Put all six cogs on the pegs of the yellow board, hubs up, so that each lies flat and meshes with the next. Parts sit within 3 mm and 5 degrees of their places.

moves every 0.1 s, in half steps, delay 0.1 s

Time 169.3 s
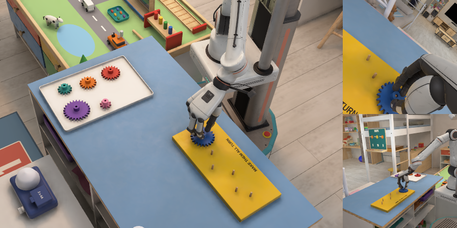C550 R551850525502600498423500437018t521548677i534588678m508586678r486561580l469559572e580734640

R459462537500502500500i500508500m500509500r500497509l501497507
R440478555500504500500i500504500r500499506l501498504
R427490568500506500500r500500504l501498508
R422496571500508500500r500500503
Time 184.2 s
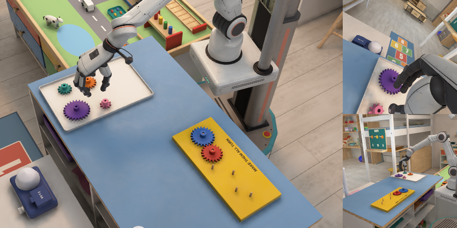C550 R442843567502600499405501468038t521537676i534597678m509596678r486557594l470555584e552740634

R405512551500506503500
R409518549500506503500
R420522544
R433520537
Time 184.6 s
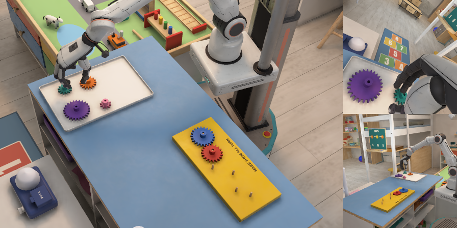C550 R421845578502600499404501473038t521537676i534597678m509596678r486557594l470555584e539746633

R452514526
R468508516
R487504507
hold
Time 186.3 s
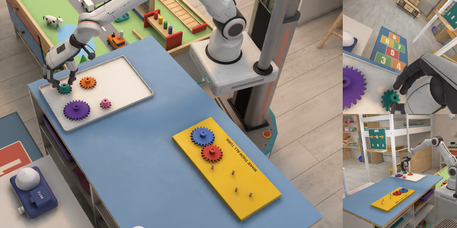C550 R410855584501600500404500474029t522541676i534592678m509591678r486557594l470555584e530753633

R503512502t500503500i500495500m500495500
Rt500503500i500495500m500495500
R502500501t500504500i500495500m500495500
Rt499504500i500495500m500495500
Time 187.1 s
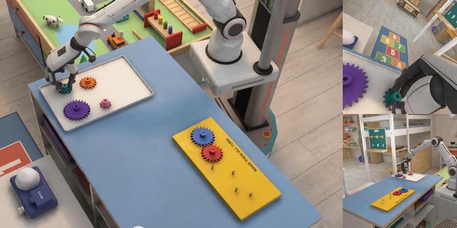C550 R410857584500600500404500474016t521545677i534583678m509582678r486557594l470555584e529753632

R502496501t501509498m500497499r500500496
R502488501i499495499m500496499r500500496l501501496
R502478501r500500496l501501497
R500462500r500501496l501501497
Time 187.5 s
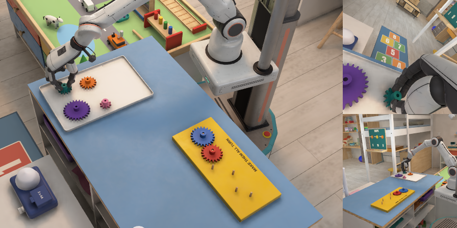C550 R410856584500600499404500474014t521548676i534584678m509582678r486557588l470557579e529753632

R500454500i499495498r500501496l500501497
R502456501
R502466501r500501496l500501497
R500478503
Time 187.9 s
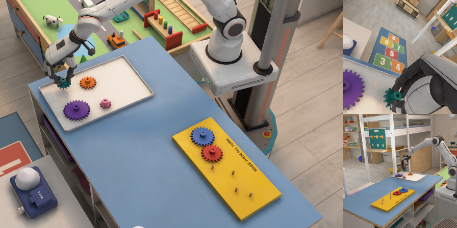C550 R410848584500600499404500474014t521547676i534583678m509582678r486558584l470558576e531751633

Rt502508498r500501497l500501497
Rr499501497
hold
R504498498r499502499
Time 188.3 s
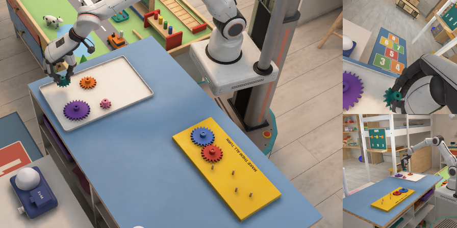C550 R410846584500600500404500474014t522547676i534584678m509582678r486559580l469559573e532751634

R516496492
R532492482
R550486471
R565484462502498501500
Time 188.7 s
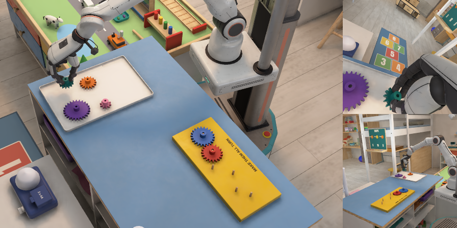C550 R414845581500600499404500474014t522547676i534584678m509582678r485560580l469559572e534749633

R578482452
R588482445501496498500t501510497i499494498m500496498r500501499
R594484441500494497500t502511497m500495498
R595488442498492499500
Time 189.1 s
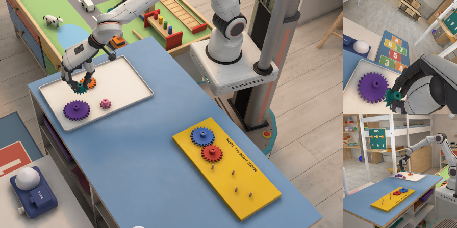C550 R432842570499600500404499471014t522547676i534584678m509581678r486561580l469559572e545743633

R595492442500492500500
R595496442501492498500
R597498441500492497500
R595498442500490497500
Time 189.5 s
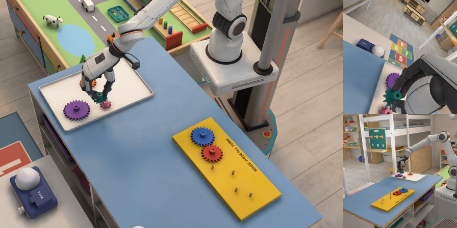C550 R452841556499600500406499466014t522548676i534583678m509581678r486561579l469559572e556739633

R594498444500490497500
R595500442500490497500
R594500441498490499500
R594498441498490499500
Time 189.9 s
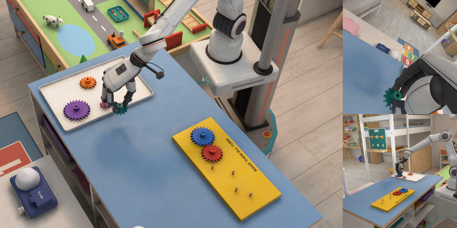C550 R473841543499600500409499459014t522548676i534583678m509581678r486561579l469559572e564737633

R594498444501490498500
R595498442501490498500
R595498442498490499500
R594498444498490499500
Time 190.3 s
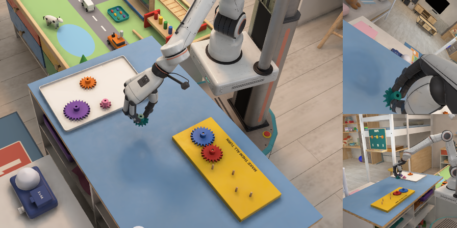C550 R496841528498600500412498452014t522548676i534583678m509581678r486561579l469559572e570736632

R594500444500492497500
R594500441500492497500
R592498443498492499500
R592498443498492499500
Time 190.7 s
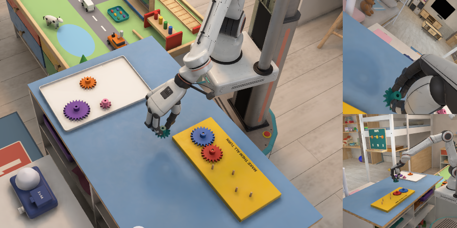C550 R517841516497600500415498447014t522548676i534583678m509581678r486561579l469559572e573737628

R594498441498492499500
R594498441500492497500
R594500444500494497500
R591500444498494499500
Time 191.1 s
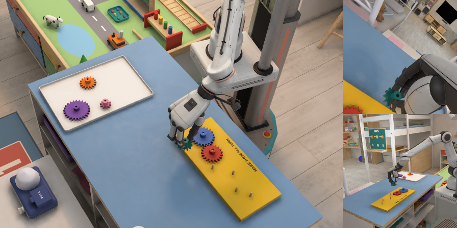C550 R535841504498600500418498443014t522548676i534583678m509581678r486561579l469559572e576738623

R587500446
R578502452
R562506462
R546510473
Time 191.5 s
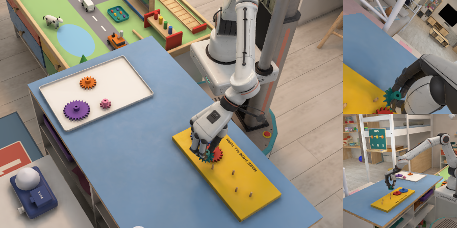C550 R553841492498600499419498442014t522548676i534583678m509581678r486561579l469559572e580742615

R529512482
R517510491
R507504498t502509498
Rt501507498i499495498m499497498
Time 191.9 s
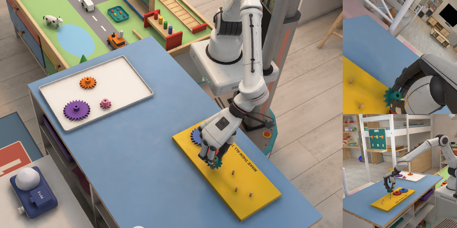C550 R559844489498600499419498442014t522548676i534583678m509581678r486561579l469559572e582744610

hold
Ri499496499
hold
hold
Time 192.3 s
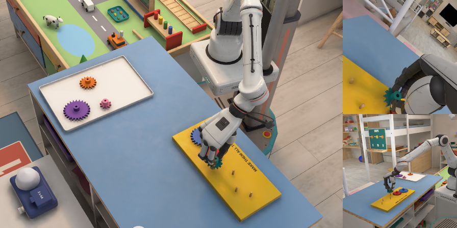C550 R559844489498600499419498441014t522547676i534584678m508581677r486561579l469559572e582744610

R499498502
R498498503
hold
hold
hold
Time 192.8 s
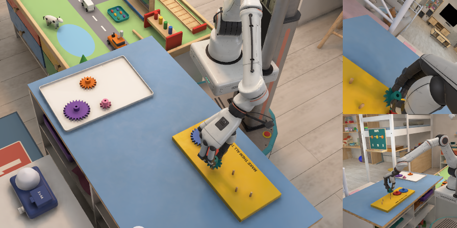C550 R559844489498600499419498441014t522547676i534584678m508581677r486561579l469559572e582744610

R499502502497500498500
R499506504494500495500
R499506504
R499506502
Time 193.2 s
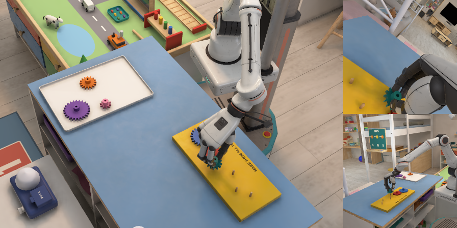C550 R559845489500600496419498441014t522547676i534584678m508581677r486561579l469559572e582744611

R499510502
R499514502
R500516503i499494498m500498500
R500520503
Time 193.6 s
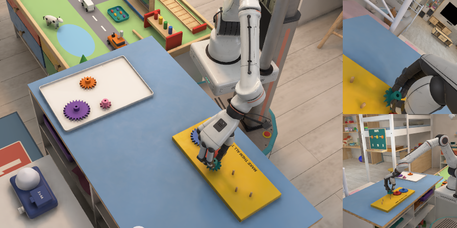C550 R559848489500600496419498441014t522547676i534584678m508581677r486561579l469559572e582744610

R502518501
R502516501
R500512503
R500510503
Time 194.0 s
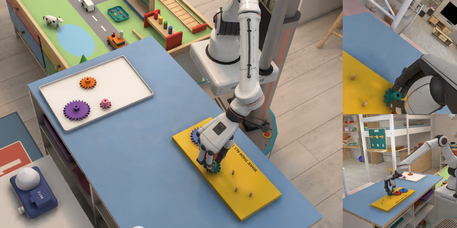C550 R559852489500600496419498441014t522548676i534584678m508581678r486561579l469559572e582745608

Rt502509498i498493498m500497499
Rt501507498i498494498
hold
Ri499494498
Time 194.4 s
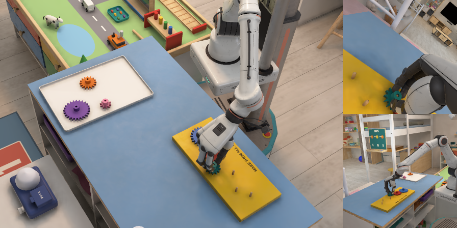C550 R559853489500600496419498441014t522548676i534584678m508581678r486561579l469559572e582745608

Rt501505499i499495499m500498499
Rt500502500i500498500m500499500
R500496503t500499500i500501500m500501500
Rt500499500i500501500m500502500
R500496503t500498500i500502500m500502500
R499486502t500497500i499502500m500503500
R498472503t500494500i499506499m500507500r500499502l500499502
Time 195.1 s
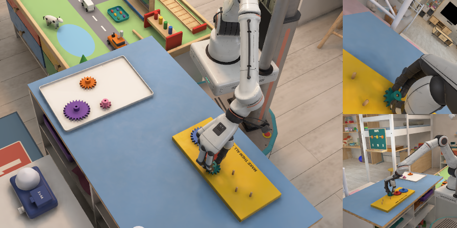C550 R559852489500600496419498441019t521545676i534587679m508584678r486561579l469559572e582745609

R489458507t500491500i500510499m500513499r500500505
R477454513t500493500m500511500r500498505l501497507
R453462524i500505500r500497509l501499504
R430476535m501501500l501498508
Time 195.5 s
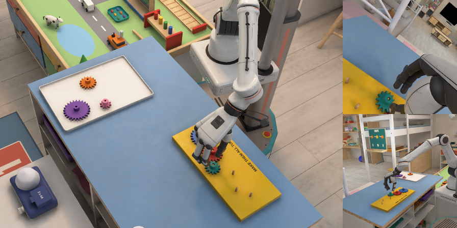C550 R553843492500600496419498441038t521537676i534596678m508596678r486559586l469557578e580742614

R416490544501502498500r500501505
R410496547r500500503l501499505
R408498547500502500500r500500503
R405498548r500499502
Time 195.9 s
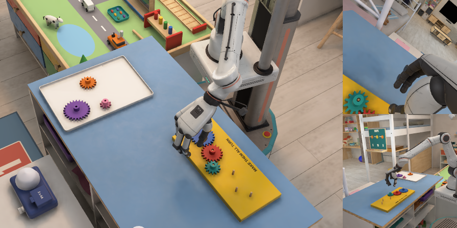C550 R537842500501600497419499442038t521537676i533597678m509596678r486558592l470555583e577740619

R406498549500502503500r500499502
R406498549502504501500l500500501
R408498547502504501500
R408498547
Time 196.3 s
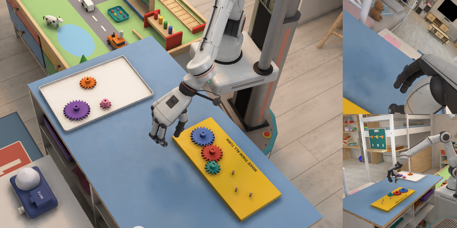C550 R516842510501600497418500443039t521537676i533597678m509596678r486557594l470555585e572738624

R409498549500502503500
R406498549500504503500
R406498549502504501500
R406498549
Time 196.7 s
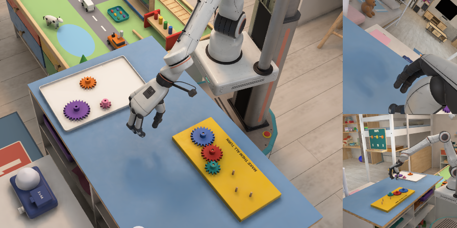C550 R495843520501600498417499445039t521537676i533597678m509596678r486557594l469555585e567738627

R408496547502502501500
R408498547500504503500
R408498547500504503500
R406498549
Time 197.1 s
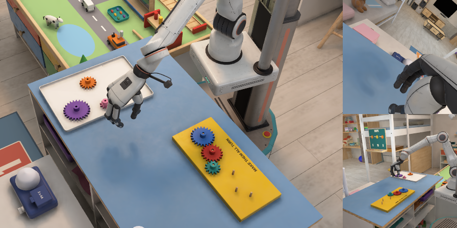C550 R475843530501600499416500446039t521537676i533597678m509596678r486557594l469555585e561739627

R406496549
R406498549502502501500
R409500549502504501500
R408504550
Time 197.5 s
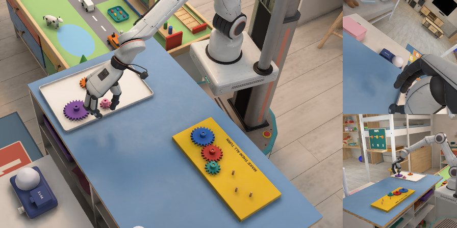C550 R454843541501600500415501447039t521537676i533597678m509596678r486557594l469555585e553742627

R409512549
R410518547
R423520541
R437518535
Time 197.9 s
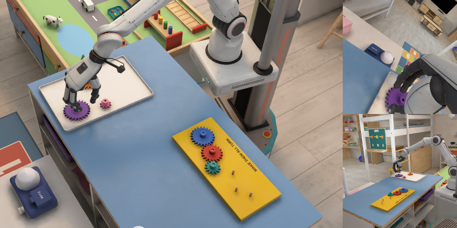C550 R434846551501600500415501448039t521537676i533597678m509596678r486557594l469555585e542747626

R455514526
R472508516
R488502509
hold
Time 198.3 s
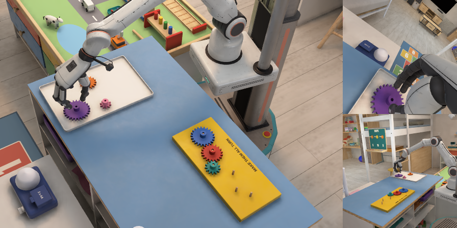C550 R425849555501600500415501448039t521537676i533597678m509596678r486557594l469555585e535751626

hold
hold
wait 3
R503496500
hold
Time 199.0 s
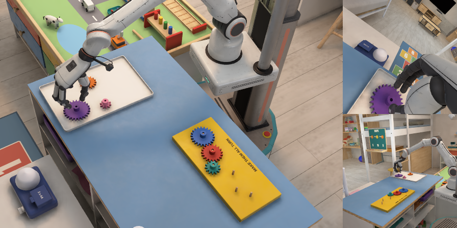C550 R425849555500600500415500448039t521537676i533597678m509596678r486557594l469555585e535751626

R502498501
hold
R500500503t500502500i500498500m500498500
R502512504t500504500i500496500m500495500
R502524504
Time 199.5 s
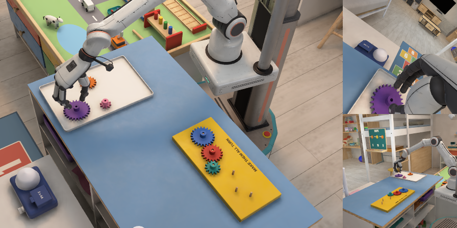C550 R425849555500600500415500448037t521537676i533596678m509595678r486557594l469555585e535751626

R503530502t500503500i500496500m500495500
R503528502t500503500i500496500m500495500
R503522502t500503500i500496500m500495500
R500512503t500503500i500496500m500495500
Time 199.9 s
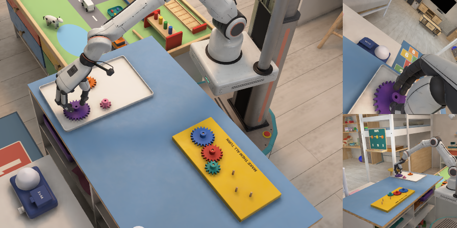C550 R426856555501600500415501448026t522542676i533590678m509588678r486557594l469555585e534752625

R500504503t500503500i500496500m500495500
Rt500503500i500496500m500495500
Rt500504500i500496500m500495500
Rt500504500i500496500m500495500
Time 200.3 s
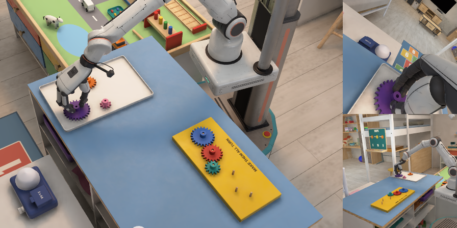C550 R426857556500600500415500448018t522545676i533586678m509583678r486557594l469555585e533753625

Rt500499500i500495500m500501500
Rt500503499i500499500m499498499r500500499l501500499
Rt500509498i500498499m499497498r500501496l501501497
R502498501t501511497m500495498r500500496l501501496
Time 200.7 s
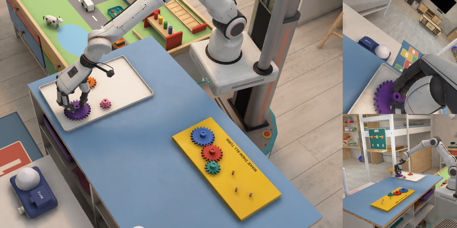C550 R426857556500600500415500448017t522544677i534583678m509581678r486557594l470555584e533753625

R502488501t501508498m500497499r500500496l501501496
R502478501t501507498i499496498r500500496l501501496
R502462501t500507498m500496498r500500496
R502454501t500508498i499495498r500501496l500501497
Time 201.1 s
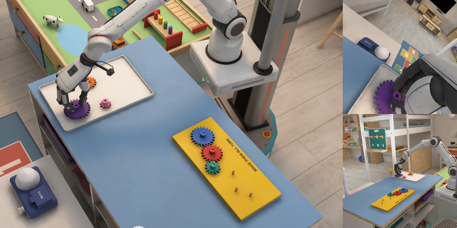C550 R426854556500600500414500448015t522547676i534585678m509581678r486557588l470557579e534752625

R499454502t500509498m500495498r500501496l500500497
R499464502t500511497i499494499r500501496l500501497
R500480503500502500500r499501496l500501497
Rt501511497m499494498r499501497l500501497
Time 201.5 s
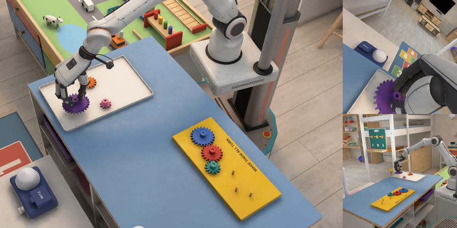C550 R426846556500600500414500448014t522547676i534584678m509581678r486558583l470558575e536750627

R502498501r499501497
hold
R504496501i499493498r500502499l500501499
R516494495
R531492486
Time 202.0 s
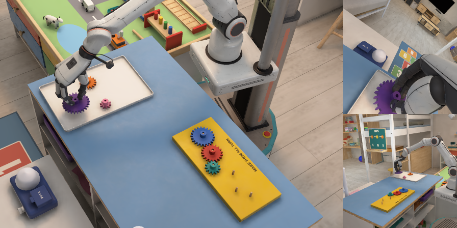C550 R426846556500600500414500449013t522547676i534584678m508579678r486559580l469559573e536750627

R550488478
R565484472500498500500
R581482464
R590480459500496500500
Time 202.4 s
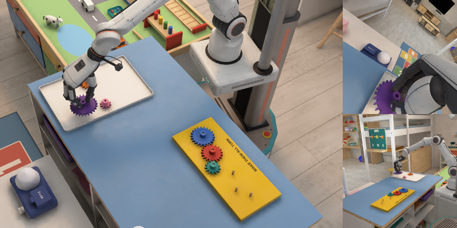C550 R436844551500600500414500448013t522547676i534584678m508579678r486560580l469560572e543746627

R593482458
R596486458500496500500
R596492458500494497500
R597496456500494497500
